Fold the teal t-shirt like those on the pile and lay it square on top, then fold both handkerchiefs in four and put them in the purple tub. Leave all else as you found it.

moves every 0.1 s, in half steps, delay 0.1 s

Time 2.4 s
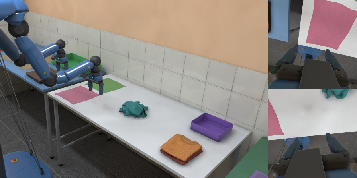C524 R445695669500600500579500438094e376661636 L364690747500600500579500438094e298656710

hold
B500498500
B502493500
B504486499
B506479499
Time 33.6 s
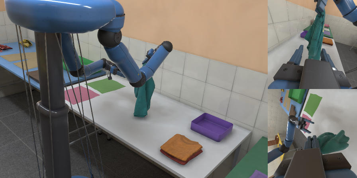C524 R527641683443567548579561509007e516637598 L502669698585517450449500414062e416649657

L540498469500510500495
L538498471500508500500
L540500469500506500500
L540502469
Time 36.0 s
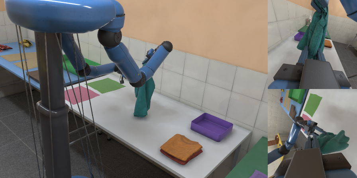C524 R527641683443567548579561509007e516637598 L523671683580517442442500419027e425647656

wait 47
L500498500500500500490
L500498500500500500490
L499500499500500500490
L499500499
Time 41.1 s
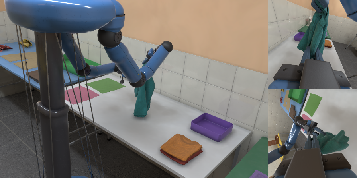C524 R527641683443567548579561509007e516637598 L523671683580517442442500419017e425647656

L500500500500500500495
hold
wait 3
L499498499
hold
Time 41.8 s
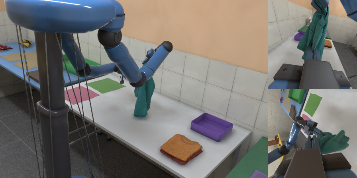C524 R527641683443567548579561509007e516637598 L523671683580517442442500419006e425647656

hold
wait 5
R501498499 L496494504504500502500
R504500496 L493486507507498502500
R506500495 L489480512510494505500
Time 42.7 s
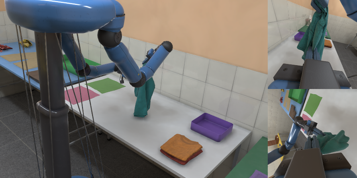C524 R527640683443567548579561509007e516637598 L522670684580518443442500419006e425647656

R506500492 L486474515514494506500
R509500489 L482466516519492507500
R511500488 L481462520521490508500
R509500492 L483460520521490508500
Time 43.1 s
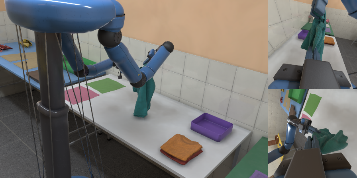C524 R529641681443567548579561509007e516637598 L519665687582528449446507416006e422649654

R507500493 L486462518521490508500
L488462514522490510500
L489462512524492508500
L492460510522492507500
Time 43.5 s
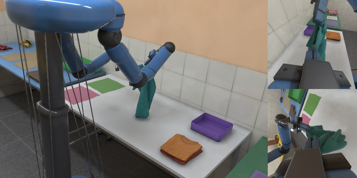C524 R530641680443567548579561509007e517637597 L516656691583541462452517414006e420650652

L494462508521490508500
R500498500 L494462508522490510500
L494462508522490510500
R500496500 L494462508522490510500
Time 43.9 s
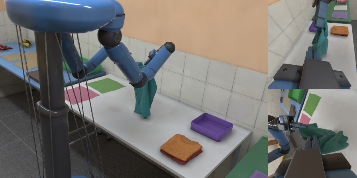C524 R530641680443567548579561509007e517637597 L514648693582552476456529415006e420650651

L495462507522490510500
L495462507522490507500
R497496500 L495462507522490507500
L497462506522492510500
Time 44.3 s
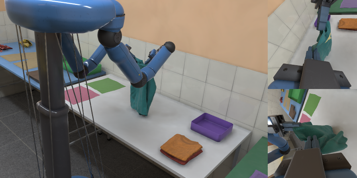C524 R530640680443567548579561509007e517637597 L513640695579560490460539417006e423650651

R499496501 L497462506522490510500
R499496501 L497464506522490510500
R497496503 L497464506522490510500
R493494504 L498464504522490510500
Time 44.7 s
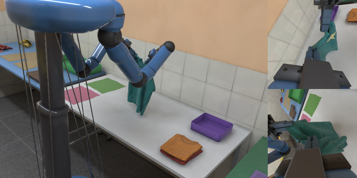C524 R530640680443567548579561509007e517637598 L512631696574566508463551423006e427648652

R490490507 L498464504524490508500
R490488509 L497464506524490508500
R487488512 L497464506521490508500
R484488512 L498464504521490508500
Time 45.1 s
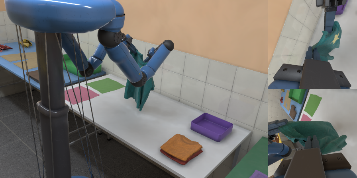C524 R528638682443567548579561509007e517636599 L512623697568568526465562430006e433646651

R484488512 L497466503522492510500
R487488512 L497472503519492509500
R488490511 L500476503517492507500
R490492507 L500482500512494505500
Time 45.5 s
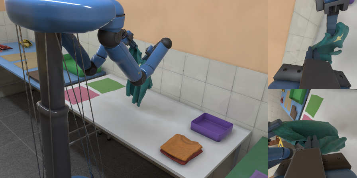C524 R525635685443567548579561509007e516635601 L511616698561567541465570438006e439644650

R491494505 L499486501508496503500
hold
R499498501
hold
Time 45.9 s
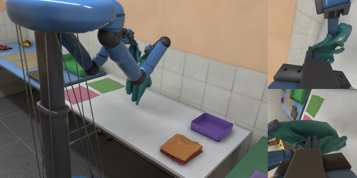C524 R523634686443567548579561509007e515635602 L511613699558566547465573441006e441643649

L499498499
hold
hold
hold
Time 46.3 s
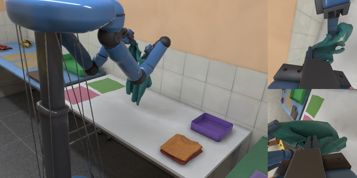C524 R523634686443567548579561509007e515635602 L511613699558566547465573441006e441643649

hold
L500500500
hold
R500500500500500500514
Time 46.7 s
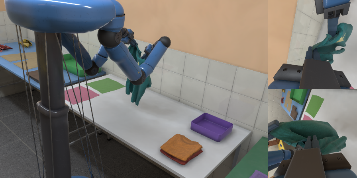C524 R523634686443567548579561509007e515635602 L511613699558566547465573441006e441643649

hold
R500498497
hold
R500498500500500500528
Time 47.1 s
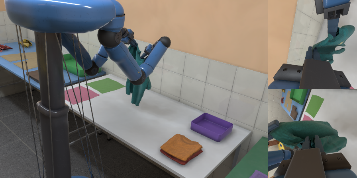C524 R523634686443567548579561509021e516635602 L511613699558566547465573441006e441643649

R504496496501500499500
R510490491504498499522
R525482480509498498500
R537474469511498498504
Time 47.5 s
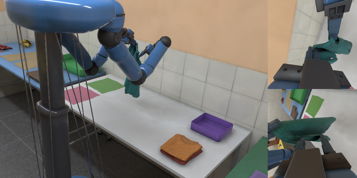C524 R525633685443566549579561510057e516635601 L511614699558566547465573441006e441643649

R540482464516498497500
R539496465519496494500
R533512465523496493500
R530526465526494493500
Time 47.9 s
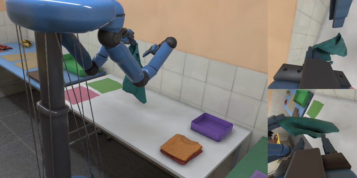C524 R533630678444562555581556519061e520636596 L512613699558566547465573441006e441643649

R524538464526494493500
R522544467524496494503
R517548468524496494500
R514550471524496494500
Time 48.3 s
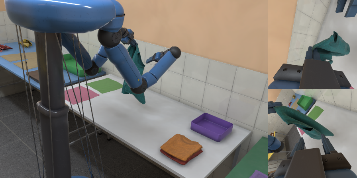C524 R539638670445553564582547532061e517643586 L511613699558566547465573441006e441643649

R510552478526494493500
R505552485527494491500
R499552490527496491500
R496550493527496491500
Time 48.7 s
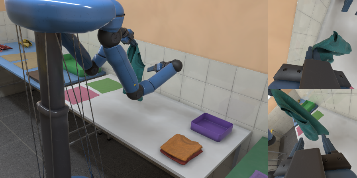C524 R541649665445542572583535544064e512648578 L511613699558566547465573441006e441643649

R494548497527494491500
R492550500529494493500
R490550501529494493500
R489550502527496491500
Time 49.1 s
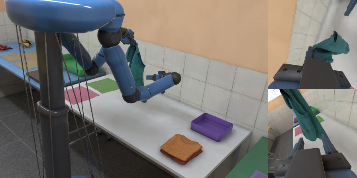C524 R540659664444531577583521552064e508650573 L511613699558566547465573441006e441643649

R488544505525496491500
R488538505522496494500
R491528505516498497500
R493520504510498496500
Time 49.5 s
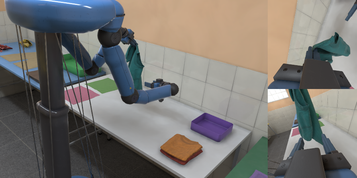C524 R538669665442518580581506558064e507651573 L511613699558566547465573441006e441643649

R496510504
R499502501501500499500
hold
hold
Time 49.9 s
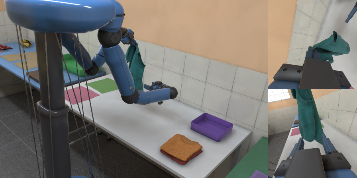C524 R537673666442514580581500559064e507651573 L511613699558566547465573441006e441643649

hold
hold
hold
hold
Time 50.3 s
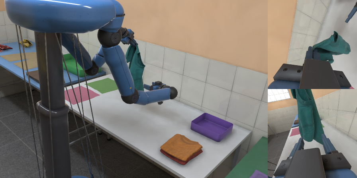C524 R537673666442514580581500559064e507651573 L511613699558566547465573441006e441643649

hold
hold
hold
hold
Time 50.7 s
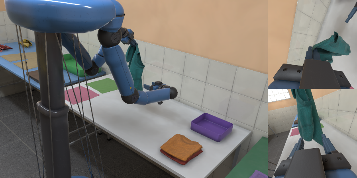C524 R537673666442514580581500559064e507651573 L511613699558566547465573441006e441643649

hold
hold
hold
hold
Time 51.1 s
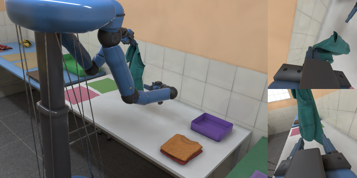C524 R537673666442514580581500559064e507651573 L511613699558566547465573441006e441643649

hold
hold
hold
hold
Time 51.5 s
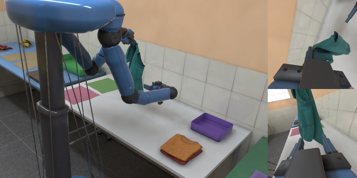C524 R537673666442514580581500559064e507651573 L511613699558566547465573441006e441643649

hold
hold
hold
hold
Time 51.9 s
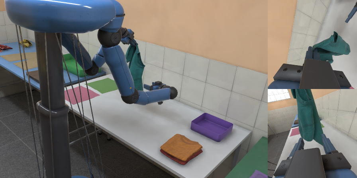C524 R537673666442514580581500559064e507651573 L511613699558566547465573441006e441643649

hold
hold
hold
hold
L500498500501504499500
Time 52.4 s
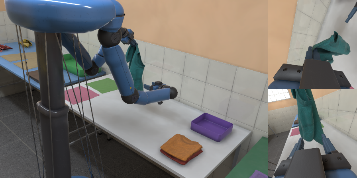C524 R537673666442514580581500559064e507651573 L511613699558566547465573441006e441643649

R499500501500498500500 L503498500501508499500
L503500500500512500500
R497498503500498500500 L503500500500514500500
R496498501500496500500 L504500502500518497500
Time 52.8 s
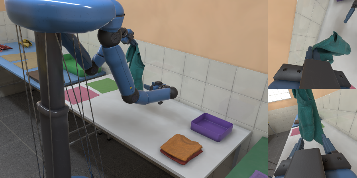C524 R537673666441514580580500559064e507651573 L512613699561566544462573444006e440643650

R496498501500496500500 L504500502500522497500
R496498501500496500500 L504500502501524499500
R494498503500496500500 L506500500501524499500
R496500504500496500500 L506500500500524497500
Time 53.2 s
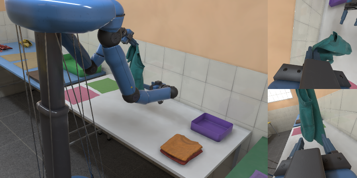C524 R536673667439514578578500562064e508650574 L513614699569565533453574452006e438643653

R497500503500496500497 L506500500500524497500
R499498501500496500500 L504500502499524499500
R497498503500496500500 L504500502500524500500
R496498501500496500500 L504500502501524499500
